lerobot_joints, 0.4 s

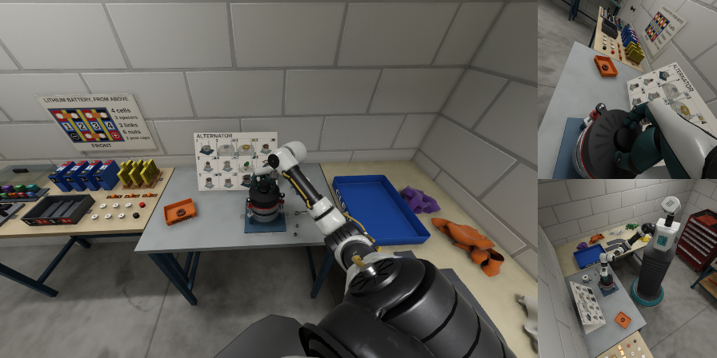R joints 22 35 96 49 -82 -20, 522 -380 182, 0 -1 -100, 90 43 0, 47, tips 15 15 124, 24 77 125, 6 77 126, -10 40 62, -21 39 55. Torso joints 443. Base. Head -37 41. Camera 59 -56 733, 60 -45 -66, -60 -80 0
{"j1.pos": 22.4, "j2.pos": 35.2, "j3.pos": 95.5, "j4.pos": 48.9, "j5.pos": -81.8, "j6.pos": -19.9, "grip.pos": 49, "thumb_x.pos": 14.7, "thumb_y.pos": 15.4, "thumb_z.pos": 124.3, "index_x.pos": 23.8, "index_y.pos": 77.3, "index_z.pos": 125.4, "middle_x.pos": 6.2, "middle_y.pos": 77.2, "middle_z.pos": 125.6, "ring_x.pos": -10.1, "ring_y.pos": 40.5, "ring_z.pos": 62.0, "little_x.pos": -21.5, "little_y.pos": 39.1, "little_z.pos": 55.3, "t1.pos": 442.5, "forward.pos": 0.0, "left.pos": 0.0, "turn_left.pos": 0.0, "pan.pos": -37.0, "tilt.pos": 41.4}

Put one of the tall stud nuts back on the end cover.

{"j1.pos": 24.0, "j2.pos": 36.5, "j3.pos": 97.6, "j4.pos": 50.2, "j5.pos": -84.6, "j6.pos": -17.9, "grip.pos": 49, "thumb_x.pos": 14.7, "thumb_y.pos": 15.6, "thumb_z.pos": 124.3, "index_x.pos": 23.9, "index_y.pos": 77.3, "index_z.pos": 125.4, "middle_x.pos": 6.4, "middle_y.pos": 77.2, "middle_z.pos": 125.6, "ring_x.pos": -10.1, "ring_y.pos": 40.1, "ring_z.pos": 65.4, "little_x.pos": -21.1, "little_y.pos": 39.1, "little_z.pos": 57.6, "t1.pos": 442.6, "forward.pos": 0.2, "left.pos": 0.1, "turn_left.pos": 0.0, "pan.pos": -37.1, "tilt.pos": 41.3}
